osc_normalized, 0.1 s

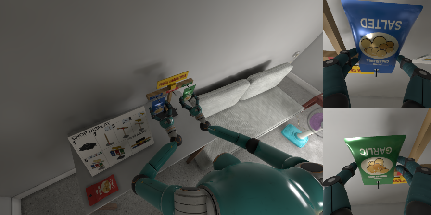R 647 32 204, 89 36 28, -37 93 0, 90, tips 0 -55 146, 12 52 146, -12 53 147. L 562 251 234, 90 33 27, -34 94 0, 90, tips 0 55 146, 12 -51 146, -12 -52 147. Base. Camera 43 382 968, 56 -16 -81, -16 -98 9

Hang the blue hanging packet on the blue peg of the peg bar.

[0.008, 0.003, -0.013, 0.000, 0.000, 0.000, -0.19, 0.000, 0.000, 0.000, 0.000, 0.000, 0.000, 0.000, 0.000, 0.000, 0.011, 0.008, -0.011, 0.000, 0.000, 0.000, -0.20, 0.000, 0.000, 0.000, 0.000, 0.000, 0.000, 0.000, 0.000, 0.000, 0.000, 0.000, 0.000]
